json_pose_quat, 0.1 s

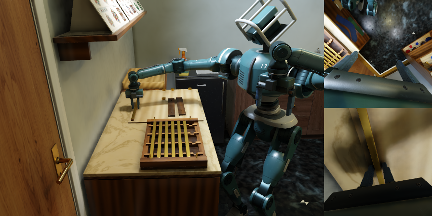R 435 -654 22, 0 0 -100, -77 64 0, 26. L 410 281 300, -1 0 -100, 0 100 0, 110. Base. Camera 1290 758 708, -56 -73 -39, -78 62 -4
{"right": {"position": [0.435, -0.654, 0.022], "rotation": [0.001, -0.425, 0.905, 0.000], "gripper": 0.026}, "left": {"position": [0.410, 0.281, 0.300], "rotation": [0.003, 0.000, -1.000, -0.001], "gripper": 0.110}, "base": [0.000, 0.000, 0.000]}

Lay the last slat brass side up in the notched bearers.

{"right": {"position": [0.436, -0.654, 0.022], "gripper": 0.000}}
